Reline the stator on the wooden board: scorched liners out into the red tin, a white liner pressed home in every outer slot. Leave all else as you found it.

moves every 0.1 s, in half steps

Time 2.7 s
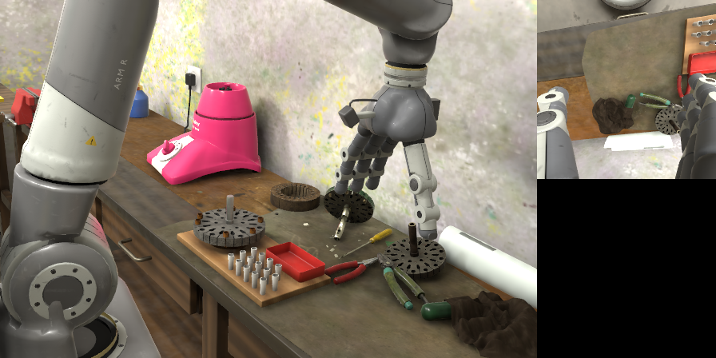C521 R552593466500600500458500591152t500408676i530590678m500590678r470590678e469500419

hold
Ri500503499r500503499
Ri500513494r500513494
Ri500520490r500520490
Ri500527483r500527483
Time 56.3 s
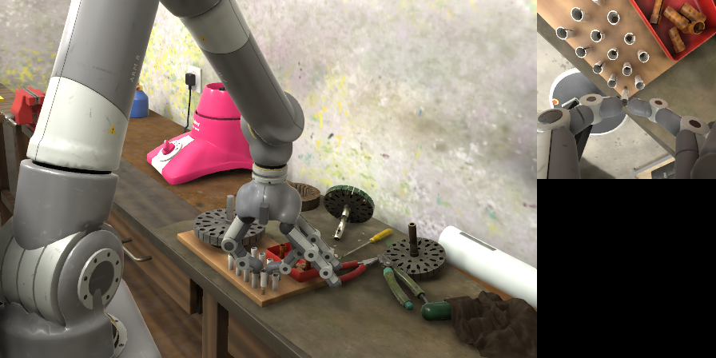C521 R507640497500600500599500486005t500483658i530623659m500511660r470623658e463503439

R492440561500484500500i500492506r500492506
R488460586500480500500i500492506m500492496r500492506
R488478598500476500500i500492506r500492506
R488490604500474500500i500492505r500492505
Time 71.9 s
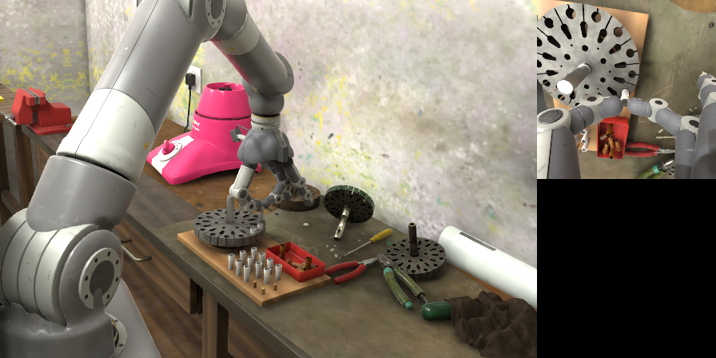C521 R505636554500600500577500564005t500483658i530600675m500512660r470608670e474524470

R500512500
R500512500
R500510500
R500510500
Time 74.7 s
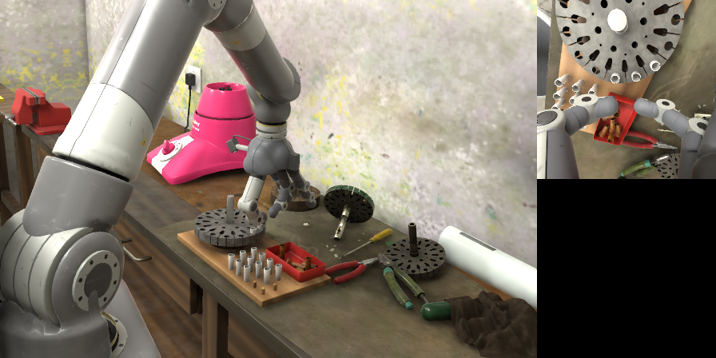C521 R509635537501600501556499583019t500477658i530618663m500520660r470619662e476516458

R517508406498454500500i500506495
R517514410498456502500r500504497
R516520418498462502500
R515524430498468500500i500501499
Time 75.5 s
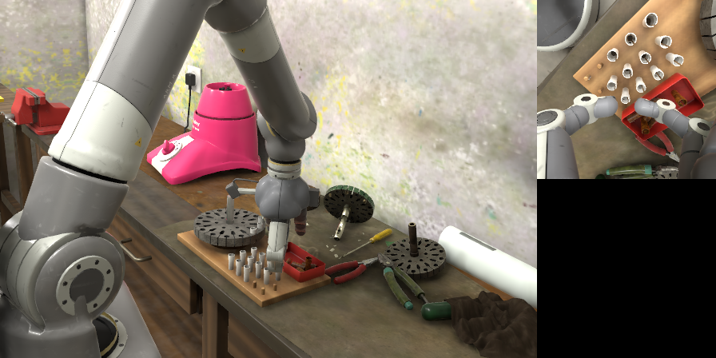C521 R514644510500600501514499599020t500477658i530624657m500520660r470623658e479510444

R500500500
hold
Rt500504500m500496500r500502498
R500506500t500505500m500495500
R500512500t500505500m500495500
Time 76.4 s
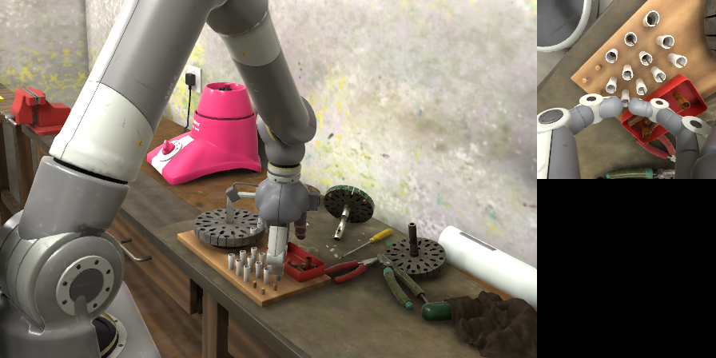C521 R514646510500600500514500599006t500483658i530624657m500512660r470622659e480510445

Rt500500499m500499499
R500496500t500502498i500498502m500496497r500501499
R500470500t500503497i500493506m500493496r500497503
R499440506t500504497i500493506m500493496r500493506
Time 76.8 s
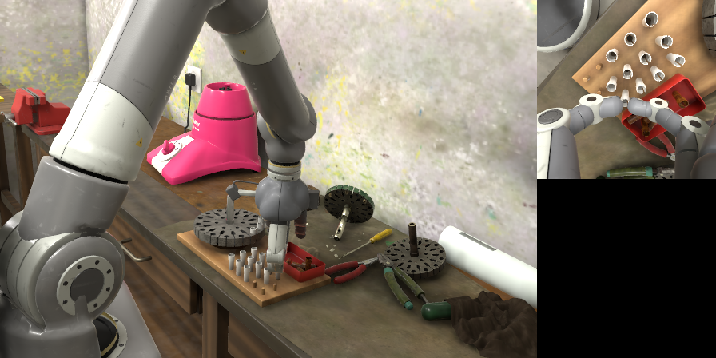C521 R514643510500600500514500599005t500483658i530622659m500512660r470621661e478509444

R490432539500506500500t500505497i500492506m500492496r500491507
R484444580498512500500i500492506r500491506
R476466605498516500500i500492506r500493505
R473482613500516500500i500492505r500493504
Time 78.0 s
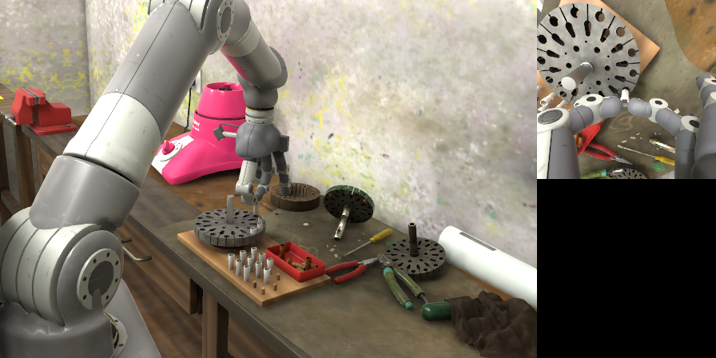C521 R502635561500600499539501592005t500483658i530599675m500511660r470598675e477528473

Ri500498501r500498501
hold
R500500500
hold
hold
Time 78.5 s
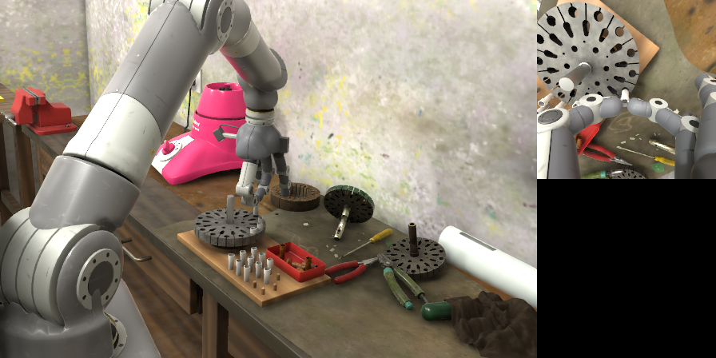C521 R502635561500600500539500592005t500483658i530597676m500511660r470596676e477528473

R500500500
R500502500
R500506500
R500510500
R500512500
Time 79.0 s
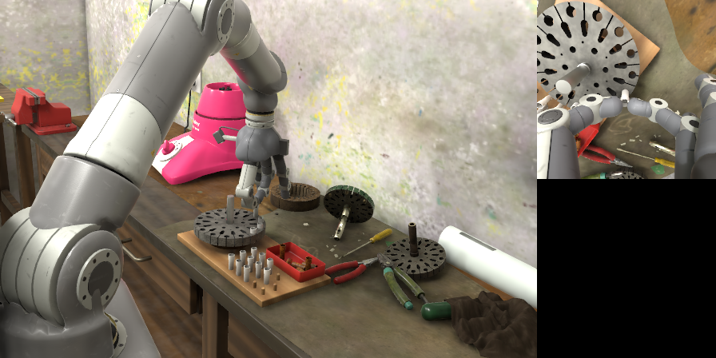C521 R502637561500600500539500592005t500483658i530597676m500511660r470596676e477529473

R500512500
R500510500
R500510500
R500510500
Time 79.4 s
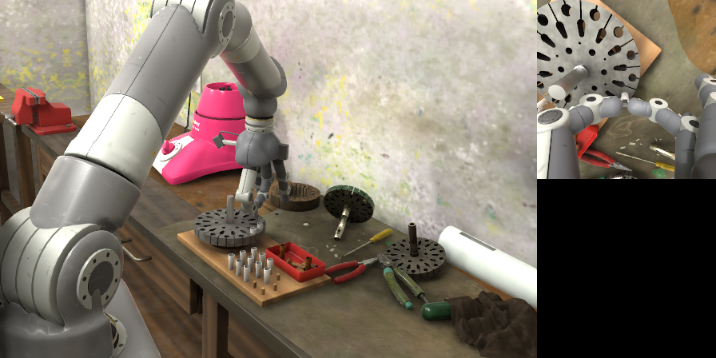C521 R502639561500600500539500592005t500483658i530597676m500511660r470596676e478530474

R500510500
R500510500
R500512500
R500512500
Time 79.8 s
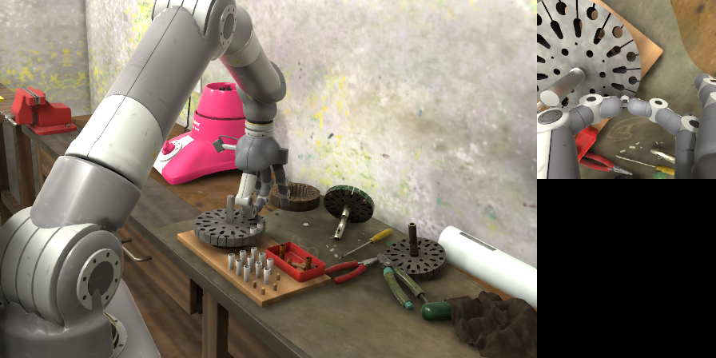C521 R502641561500600500539500592005t500483658i530597676m500511660r470596676e478531475

R500512500
R500516500
R500520500
R500500500
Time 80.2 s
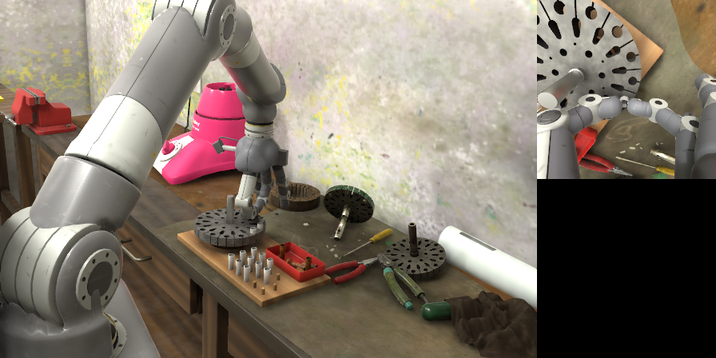C521 R502642561500600500539500592006t500482657i530597676m500511659r470596676e478531475

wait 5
Rt500504498i500499500m500495498r500499500
R500498500t500501499m500498499r500499500
R500496500t500499500i500501500m500501500r500501500
R500490498t500497500i500501500m500503500r500501500
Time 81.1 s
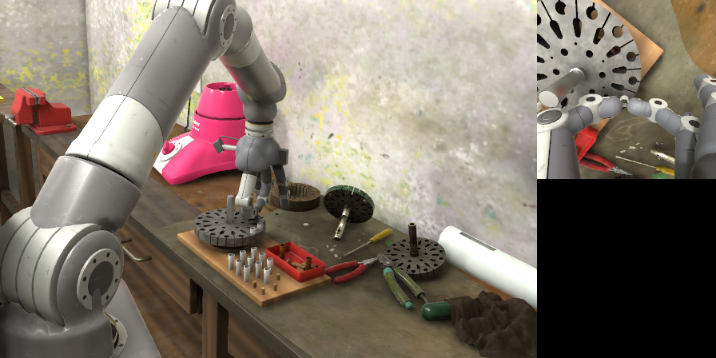C521 R502641561500600500539500592006t500482658i530597676m500511660r470596676e478531475

R500466496500496500500t500496500m500504500
R501444488500486500500t500494500i500511494m500508500r500511494
R505434467500462500500t500497500i500519488m500507500r500520488
R507440445500436500500i500520487r500520487
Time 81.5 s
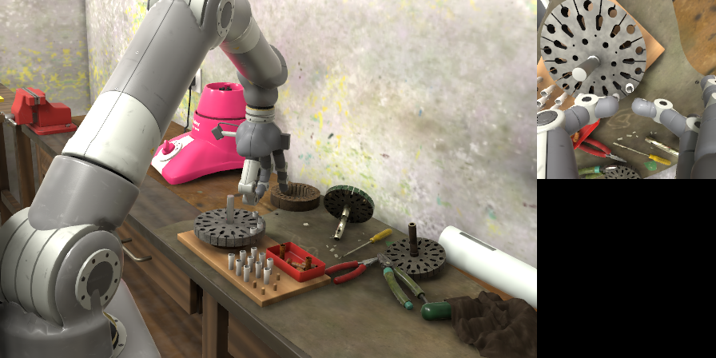C521 R503631557500600500525500597017t500477658i530607671m500518660r470606671e477525469

R507452431500420500500i500513490r500513490
R507468425498412500500i500509492r500510492
R508482423498408500500i500505496r500507494
R508490423498406500500i500505496r500505496
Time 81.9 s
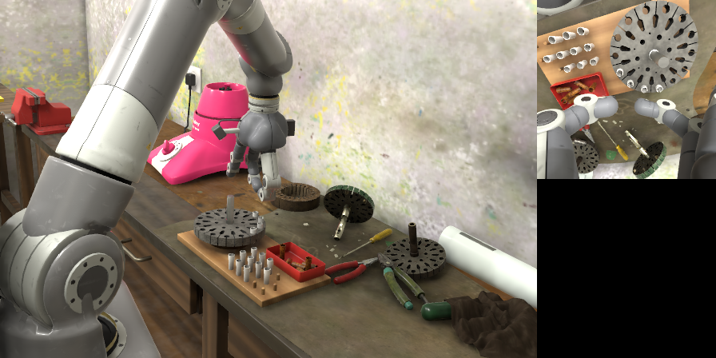C521 R504623541501600501461500592020t500477658i530618663m500520660r470622659e479515454

R508498423498406500500i500505496
R508506423498408500500i500505496
R508514423498408500500
R508520423498410500500
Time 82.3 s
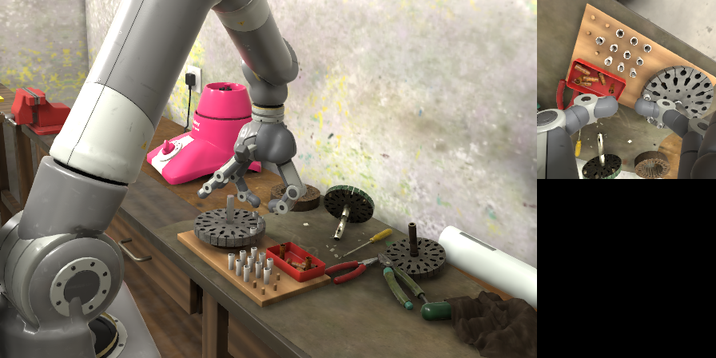C521 R506624524501600501410500543020t500477658i530624658m500520660r470625657e479509441

R507532427498412500500
R507544431498416500500
R506556441498430500500
R506564455500448502500
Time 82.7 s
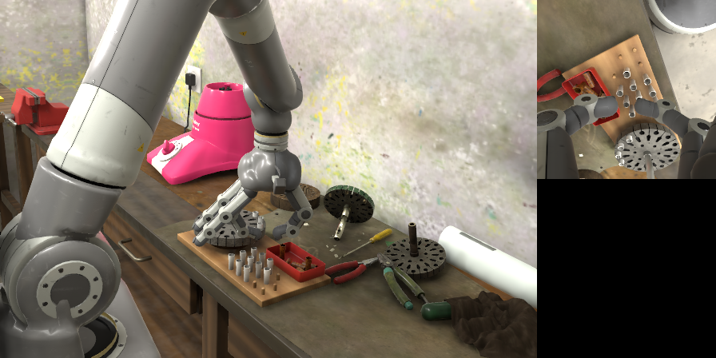C521 R508634509501600500402501482020t500477658i530625657m500520660r470624657e481507433

R501562474500468502500
R501550490500486500500
R500526498
hold
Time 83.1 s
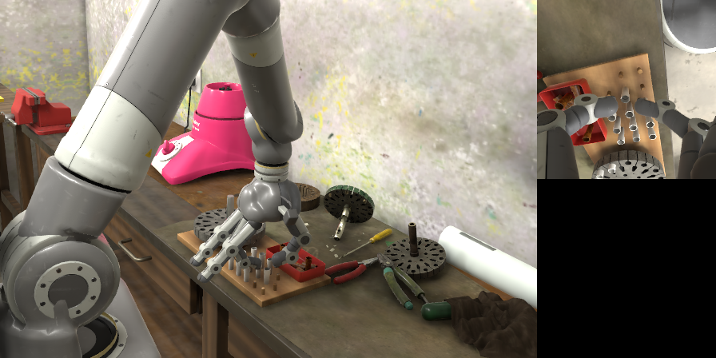C521 R508644506500600500406500467020t500477658i530625657m500520660r470624657e487510435

hold
hold
R500506500t500504500m500496500
R500512500t500505500m500495500
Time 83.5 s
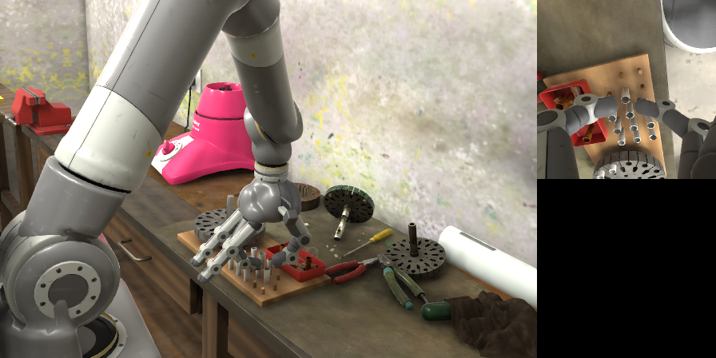C521 R508645506500600500405500468018t500478658i530625657m500520660r470624657e487510435

hold
R500502500t500504500m500495500
Rt500503500m500495500
Rt500503500m500495500
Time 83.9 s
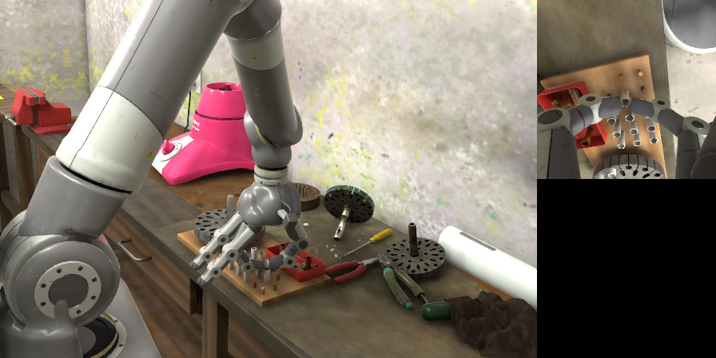C521 R508646506500600500405500468007t500483658i530625657m500513660r470624657e487510436

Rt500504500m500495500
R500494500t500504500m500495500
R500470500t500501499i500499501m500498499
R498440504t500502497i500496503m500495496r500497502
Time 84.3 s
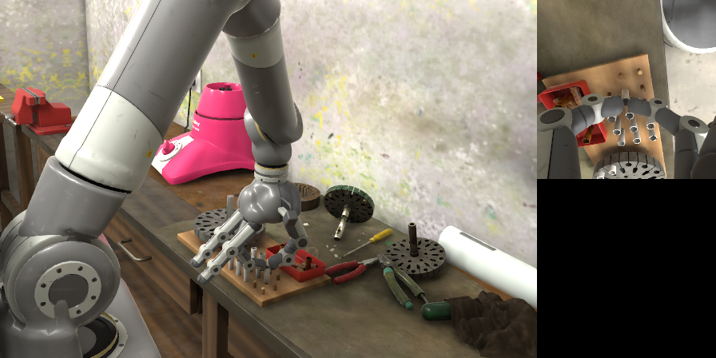C521 R508643506500600500405500468004t500484659i530625657m500511661r470624657e486509434

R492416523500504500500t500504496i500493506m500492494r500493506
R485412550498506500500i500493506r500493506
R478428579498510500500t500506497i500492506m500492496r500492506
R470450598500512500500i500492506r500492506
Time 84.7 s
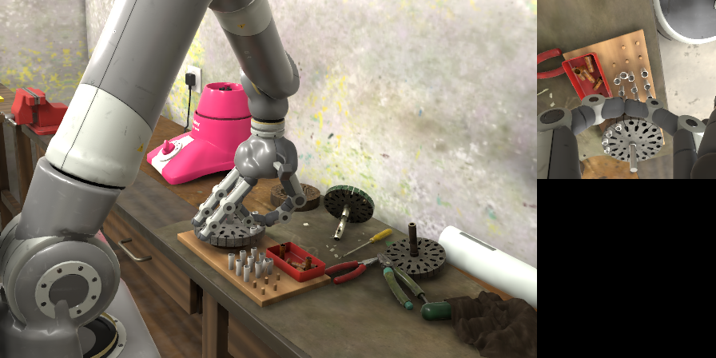C521 R505626516500600500404500472000t500486656i530617664m500506657r470617664e480507434

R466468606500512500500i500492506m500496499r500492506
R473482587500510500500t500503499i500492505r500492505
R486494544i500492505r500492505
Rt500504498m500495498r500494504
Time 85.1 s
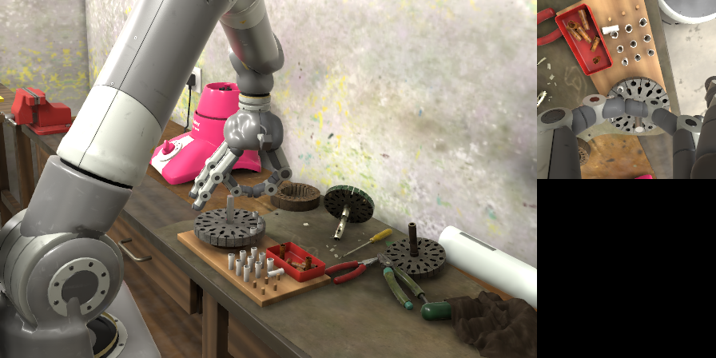C521 R500621533500600500402500479000t500487657i530606671m500506658r470606671e483512445

Ri500494503r500493504
R500494496500502500500t500503499i500496502m500496499r500495502
R498476484500508500500t500499500i500505497m500502500r500505497
R498470460500518500500t500493501i500516490m500510501r500519488
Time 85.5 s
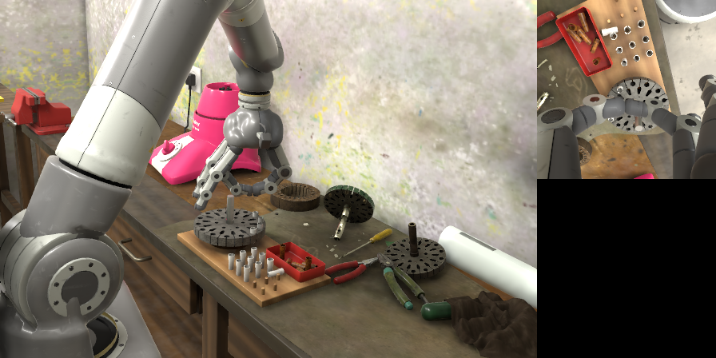C521 R500619532500600500402500481000t500487657i530603673m500506658r470602673e481510443

R497492428500532500500t500490501i500520486m500515502r500521485
R497524410500540500500i500516487r500515488
R497556414500538500500i500509492m500507501r500509492
R499578430500532502500t500498500m500502500r500507494
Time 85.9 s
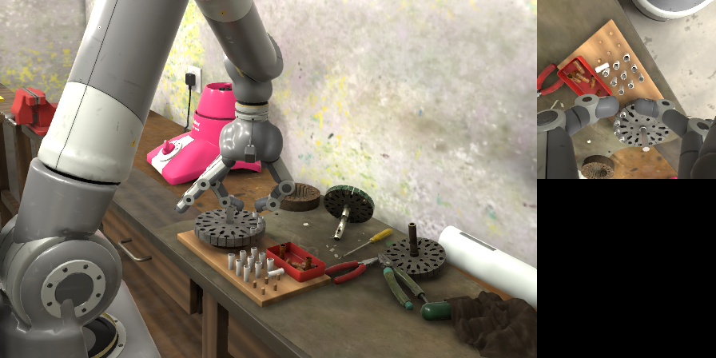C521 R499623514501600500400501508019t500478658i530623658m500520660r470620661e474504433

R499588454500522502500
R499586474500512500500
R499570488
R500548496
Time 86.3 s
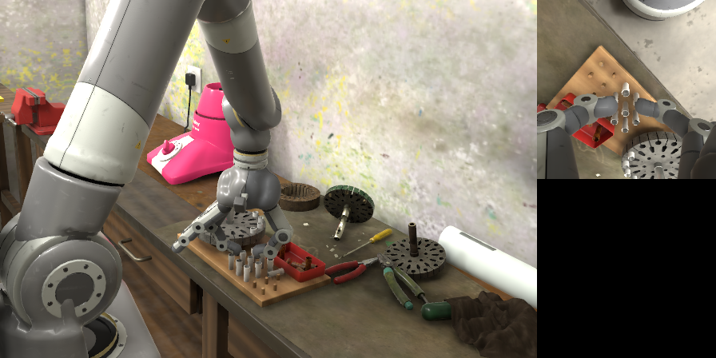C521 R499641507500600500402500520020t500477658i530624657m500521660r470625657e479507436

R500522498500500500500
hold
hold
R500500500
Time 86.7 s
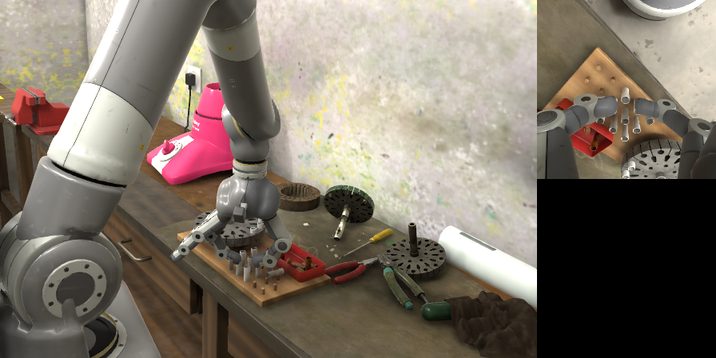C521 R499644507500600500402500520021t500477658i530624657m500521660r470625657e480507437

R500502500t500506500m500495500
R500510500
R500514500m500495500
Rt500504500m500495500
